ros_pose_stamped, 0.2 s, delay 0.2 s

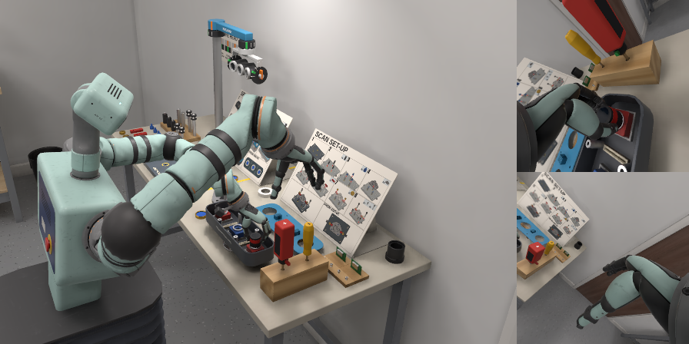R 391 -404 1264, 0 1 -100, 100 0 0, 81, tips 13 -10 103, 18 89 104, 3 90 105. L 500 -53 893, 0 1 -100, -80 60 1, 26, tips 13 -19 104, 17 -59 105, 4 -58 105. Base. Camera -110 -1119 1746, 45 77 -46, 87 -50 1
right_pose: {position: {x: 0.3908, y: -0.4037, z: 1.2636}, orientation: {x: -0.707, y: -0.707, z: -0.004, w: 0.002}}
right_gripper: {position: 0.0806}
right_thumb: {thumb_x: 0.0127, thumb_y: -0.0104, thumb_z: 0.1033}
right_index: {index_x: 0.0178, index_y: 0.0890, index_z: 0.1043}
right_middle: {middle_x: 0.0034, middle_y: 0.0896, middle_z: 0.1053}
left_pose: {position: {x: 0.5002, y: -0.0534, z: 0.8928}, orientation: {x: -0.447, y: 0.894, z: 0.007, w: 0.003}}
left_gripper: {position: 0.0264}
left_thumb: {thumb_x: 0.0131, thumb_y: -0.0192, thumb_z: 0.1044}
left_index: {index_x: 0.0173, index_y: -0.0588, index_z: 0.1052}
left_middle: {middle_x: 0.0035, middle_y: -0.0576, middle_z: 0.1050}
base: {forward: 0.0000, left: 0.0000, turn_left: 0.000}

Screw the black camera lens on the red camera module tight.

right_pose: {position: {x: 0.3909, y: -0.4043, z: 1.2634}, orientation: {x: -0.707, y: -0.707, z: -0.004, w: 0.002}}
right_thumb: {thumb_x: 0.0126, thumb_y: -0.0103, thumb_z: 0.1033}
left_pose: {position: {x: 0.4992, y: -0.0542, z: 0.8911}, orientation: {x: -0.066, y: 0.998, z: 0.002, w: -0.001}}
left_gripper: {position: 0.0118}
left_thumb: {thumb_x: 0.0148, thumb_y: -0.0389, thumb_z: 0.0991}
left_index: {index_x: 0.0177, index_y: -0.0452, index_z: 0.1021}
left_middle: {middle_x: 0.0039, middle_y: -0.0525, middle_z: 0.1036}
base: {forward: 0.0001, left: 0.0000, turn_left: 0.000}
